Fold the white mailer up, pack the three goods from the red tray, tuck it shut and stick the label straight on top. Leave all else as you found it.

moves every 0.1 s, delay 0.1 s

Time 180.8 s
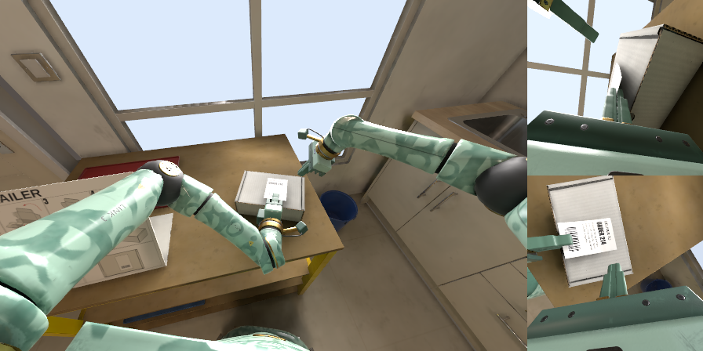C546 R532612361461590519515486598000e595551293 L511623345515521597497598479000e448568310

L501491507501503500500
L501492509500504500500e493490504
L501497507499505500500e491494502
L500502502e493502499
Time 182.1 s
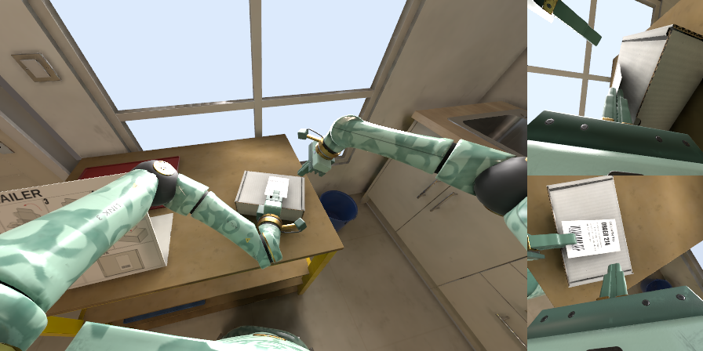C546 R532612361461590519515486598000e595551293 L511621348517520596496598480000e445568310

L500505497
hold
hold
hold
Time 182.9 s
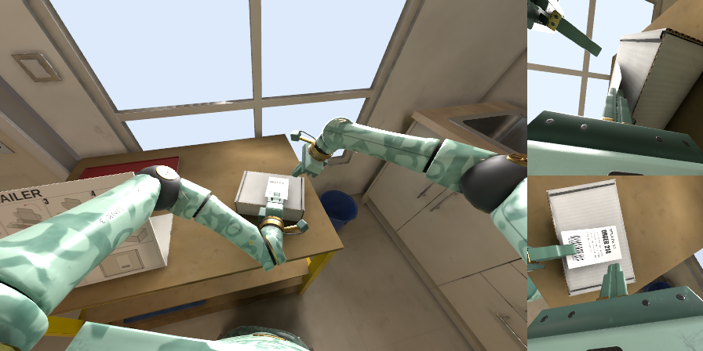C546 R525615362461590518515486598000e591551295 L512623347515521597497598480000e446570309

R465515504500501500500
R475516502
R487516501
R495514500501500500500
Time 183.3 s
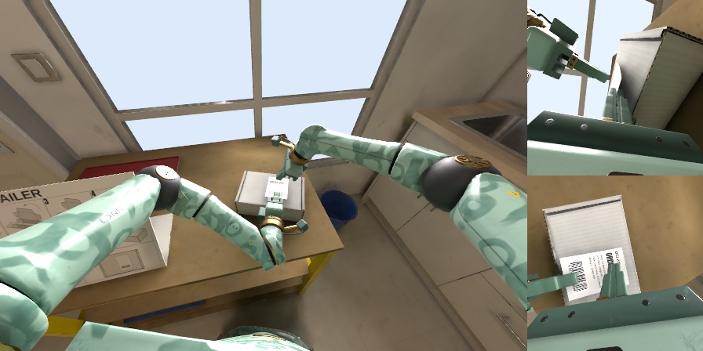C546 R513621364462591518515487598000e579555299 L512623347515521597497598480000e446570309

R499512500
R501509500
R500505499
R501505499
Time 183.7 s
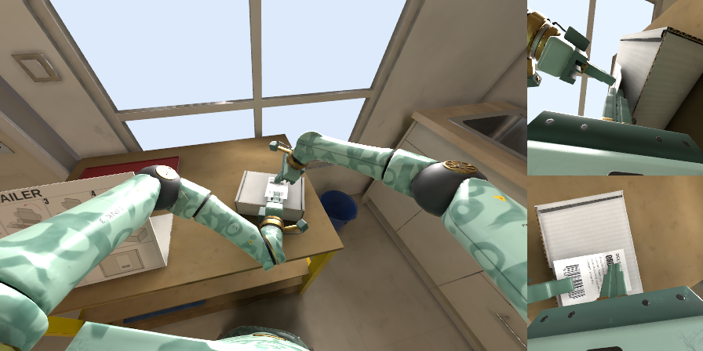C546 R512625364461590519515486598000e576558299 L512623347515521597497598480000e446570310

hold
hold
L500498499500500500510
L500497498500500500508
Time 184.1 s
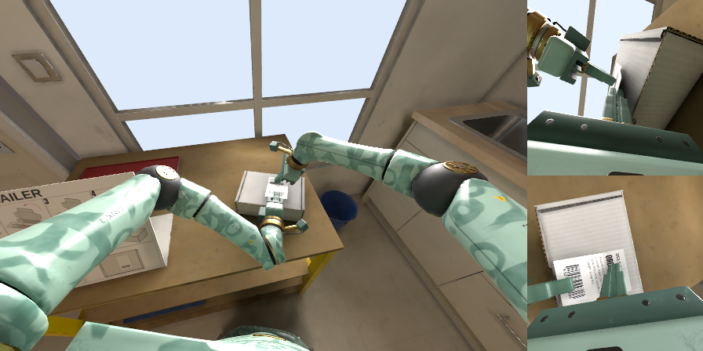C546 R512625364461590519515486598000e577558299 L512623347516521597497598480000e446570310

L498497490
L495497482498500500504
L488492477490500502500e482495503
L478485477481500503517e471480508
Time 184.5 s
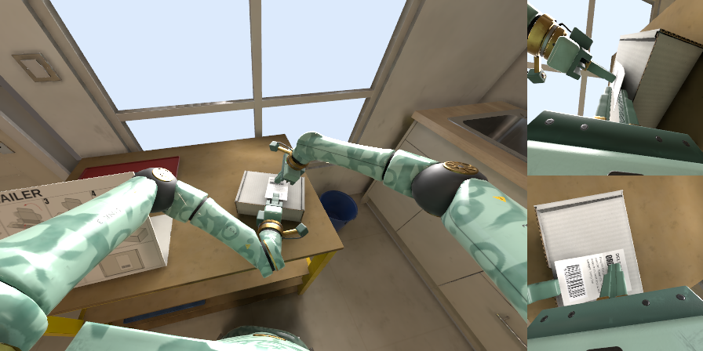C546 R512625364461590519515486598000e577558299 L510621342516524596496597476014e444572309

L463479485475500504500e456462511
R500502499 L451477495472500505517e443447509
R500495499 L443477504473500505500e435441500
R500488497 L441478509477499504512e433444489
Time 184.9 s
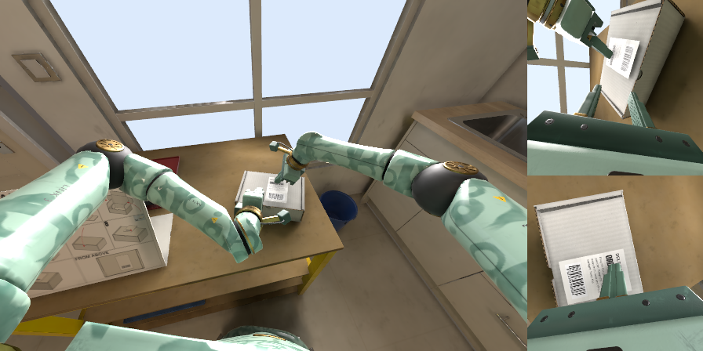C546 R512625364462590519515486598000e577558298 L493613336513557581490582444048e426557313

R498488483 L447480509481499503500e441456481
R496496469 L458484507485500502500e454468479
R497508475 L476490504491500501500e474482486
R499516490 Le492494495
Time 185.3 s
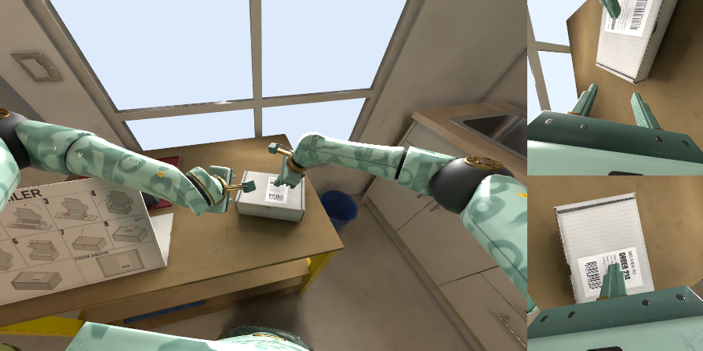C546 R511623356462590519515485598000e582555298 L473606340511576565488565425060e402539307

R499514498
R500504499
R500495499
R499487497
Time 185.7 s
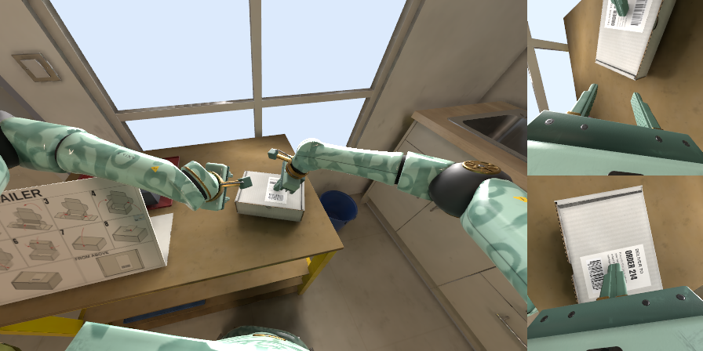C546 R511626355462590519515486598000e583557297 L473605340510577563488564424060e400537305

R497487483e510487499 L500499500
R496496469e514489497
R497508475
R498517490
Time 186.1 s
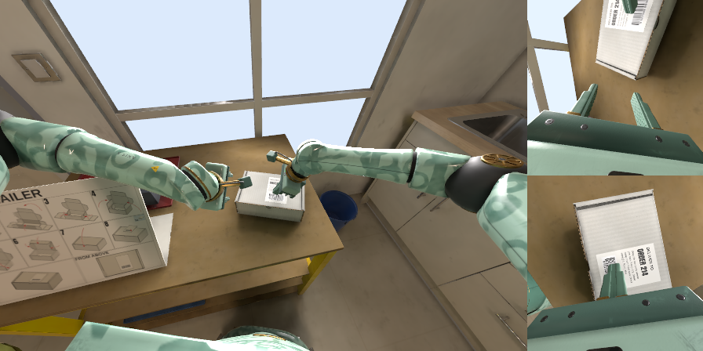C546 R509623347462590519515486598000e587553297 L473605340510577563488564424060e399537305

R499514499
R500506500
hold
hold
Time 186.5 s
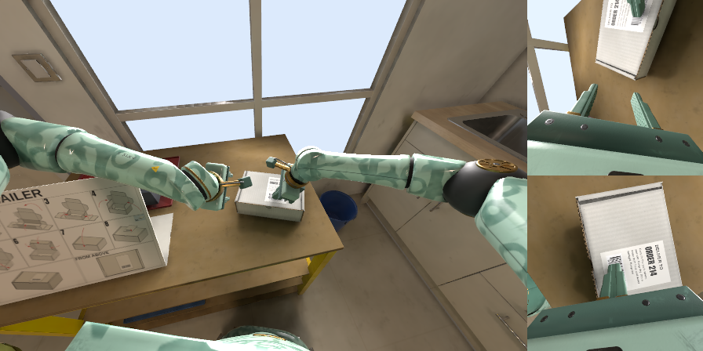C546 R509626347462590519515485598000e587555296 L473605340510577563488564424060e399537305

R500491499
R503477499499500499512
R513466497500500500500
R526465491500500500519
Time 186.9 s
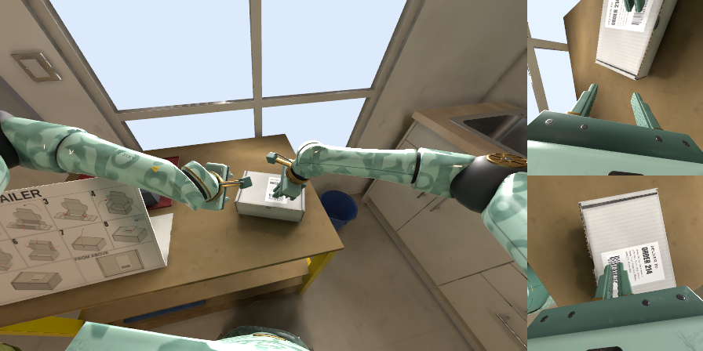C546 R510620346462591519515486598012e588552296 L473605340510577563488564424060e400537305

R537470488
R542475487499500500516
R544478486
R544478486500500500516
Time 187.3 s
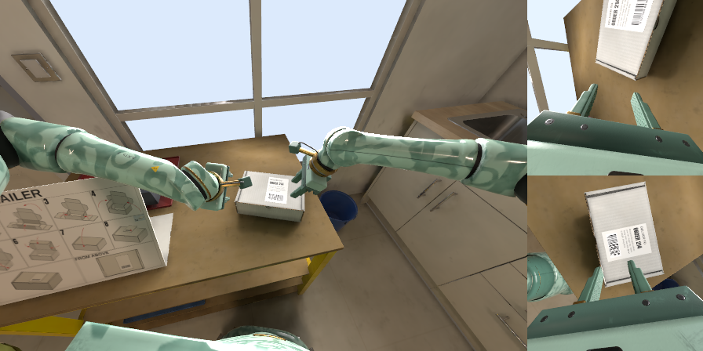C546 R526608341462591519516486598044e602545290 L473605340510577563488564424060e399537305

R544478486e534486472
R544478487499500500510e531486471
R539481488
R530485490
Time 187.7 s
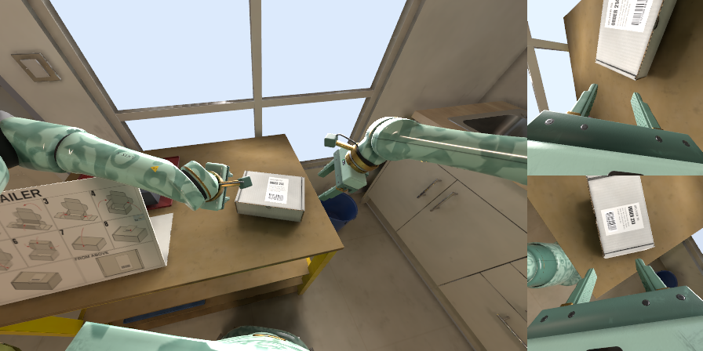C546 R544599336462590519516486598070e617539278 L473605340510577563488564424060e399537305

R517491494500499500500
hold
R501500500
hold
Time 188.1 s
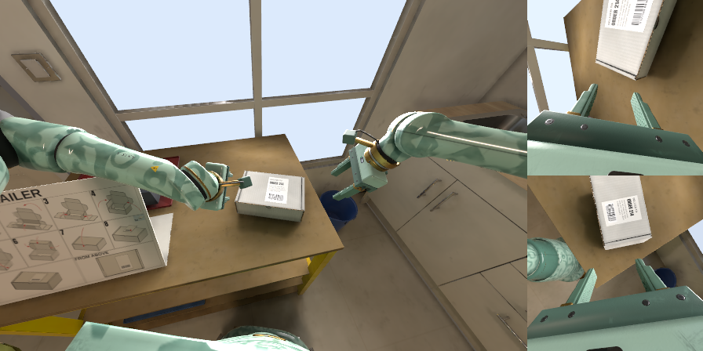C546 R550596334462590519515486598070e622538272 L473605340510577563488564424060e399537305

hold
hold
hold
hold
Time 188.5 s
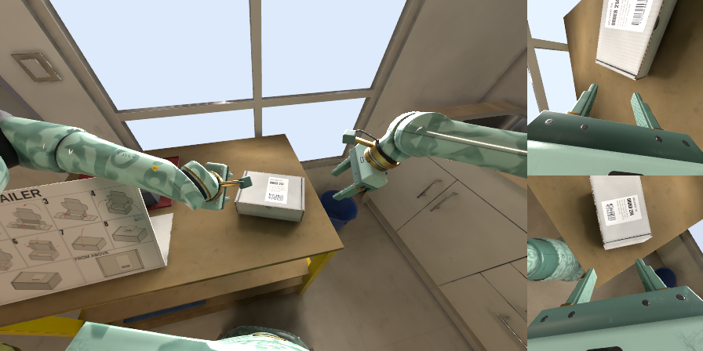C546 R550596334462590519515486598070e622538272 L473605340510577563488564424060e399537305

hold
hold
hold
hold
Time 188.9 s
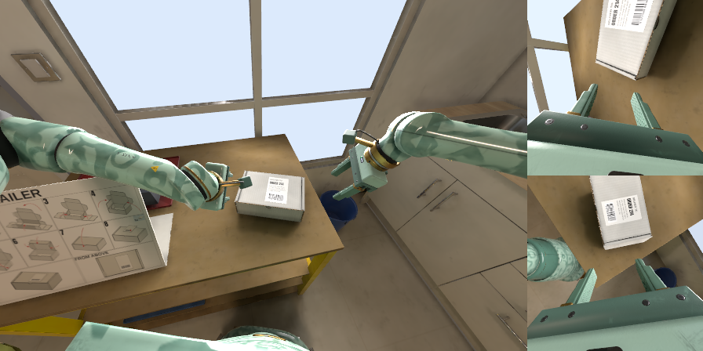C546 R550596334462590519515486598070e622538272 L473605340510577563488564424060e399537305

done
